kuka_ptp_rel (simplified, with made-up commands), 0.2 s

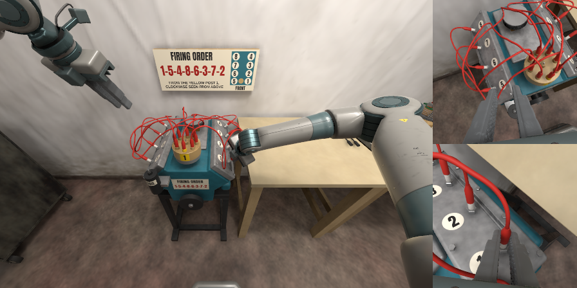R joints 96 29 -113 114 51 -64 157, 661 -88 40, 53 10 -84, -71 -49 -50, 14. L joints 124 59 -93 117 97 -86 47, 579 298 368, 47 -11 -88, -22 -98 0, 25. Torso joints 658. Base. Head 0 40. Camera 140 1 572, 76 0 -65, 0 -100 0

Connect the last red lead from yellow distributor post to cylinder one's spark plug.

R: PTP_REL {A1 0.08, A2 -0.06, A3 0.05, A4 -0.22, A5 0.60, A6 0.13, A7 -0.40}
R: GRIP(25.2)
L: PTP_REL {A1 0.02, A2 0.03, A3 0.01, A4 0.08, A5 0.00, A6 0.00, A7 0.05}
SET_base({forward -0.1, left 0.0, turn_left -0.05})
